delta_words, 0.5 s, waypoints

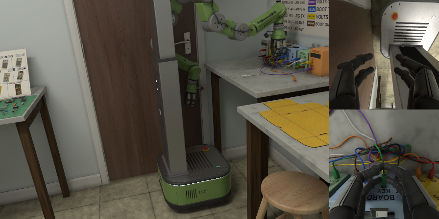R 656 378 1796, 0 100 0, -22 0 98, 0, tips 18 -5 146, 18 4 146, -18 9 146, -18 -12 145. L 95 705 1959, -24 97 -5, 19 0 -98, 50, tips 18 33 146, 18 -33 146, -18 -33 146, -18 33 146. Base. Camera 1305, -4 35 94, 99 10 0

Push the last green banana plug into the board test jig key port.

R right 18 up 3 away 3 tipaway 0t500529481i500460469m500461473r500539474 L left 1 tipaway 0 open 1t500500500i500500501m500500501r500500501 B500500500
